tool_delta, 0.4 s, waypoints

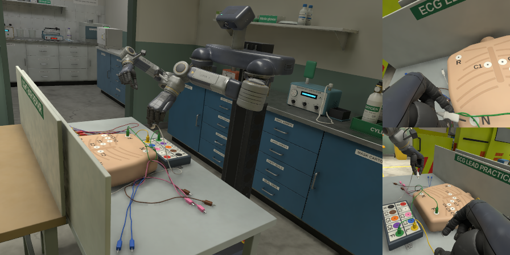R -264 332 1524, 44 85 -30, -25 -21 -95, 11, tips 15 28 124, 15 65 125, 7 44 74, -10 40 66, -21 39 59. L -115 380 1103, -14 98 14, 53 -4 85, 0, tips 6 -35 123, 18 -54 125, 6 -45 63, -10 -43 56, -22 -42 51. Base. Camera 590, 3 33 94, 100 -10 0

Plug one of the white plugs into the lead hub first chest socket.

R500500500500500500501t500500500i500500500m500500500r500500500l500500500 L512554510499463561500t508489498i501511495m500500500r500500500l500500500 B500500500
